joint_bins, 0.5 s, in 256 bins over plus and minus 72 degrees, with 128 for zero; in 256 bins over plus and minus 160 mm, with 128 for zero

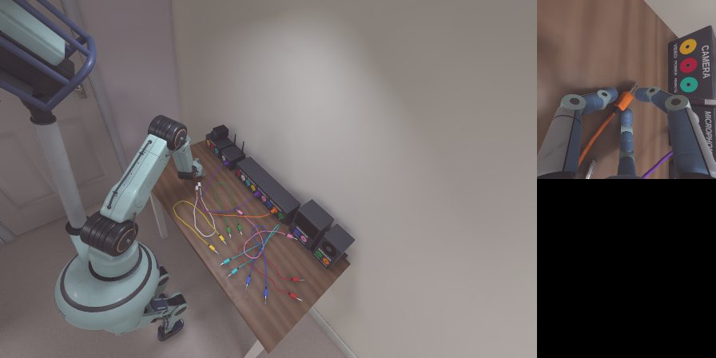R joints -28 46 113 -20 -35 63, 495 351 821, 53 55 -65, 84 -40 36, 29, tips 0 -22 147, 19 11 147, -19 12 146. Torso joints 269. Base. Camera -31 -554 1889, 56 41 -72, 72 -67 18

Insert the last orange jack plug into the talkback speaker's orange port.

128 129 127 128 128 128 10 128 137 128 120 123 127 135 123 127 128 128 128 128
